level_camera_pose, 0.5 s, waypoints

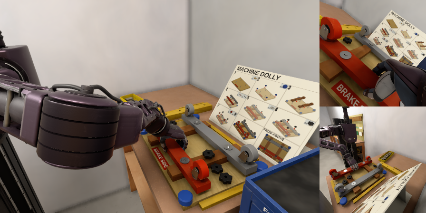R 15 386 522, -6 99 13, 88 -1 48, 36, tips 12 17 104, 18 66 105, 4 65 105, -10 63 103, -24 62 91. Base. Camera 435, -3 41 91, 100 7 0
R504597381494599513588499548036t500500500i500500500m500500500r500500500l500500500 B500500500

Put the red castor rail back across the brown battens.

R504597380494599513588499548021t502541481i499477494m500487497r501493499l501498500
